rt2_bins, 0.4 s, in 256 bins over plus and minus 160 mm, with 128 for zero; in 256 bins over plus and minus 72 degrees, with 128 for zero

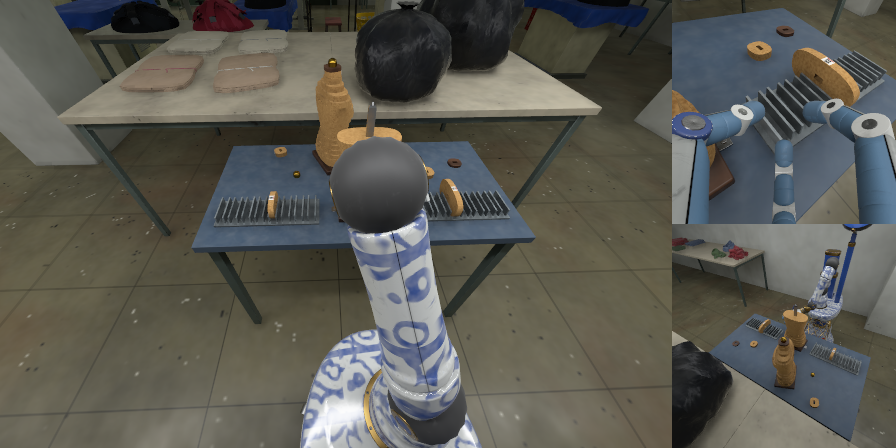R 550 -156 118, 65 -67 -38, -76 -55 -34, 39, tips 0 -28 146, 24 14 146, -24 13 146. Base. Head -7 49. Camera 17 142 644, 66 -8 -75, -12 -99 0

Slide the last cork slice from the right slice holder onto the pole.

0 160 75 103 116 164 148 185 128 128 128 128 128 128 128 128 128 128 128 128 128 128
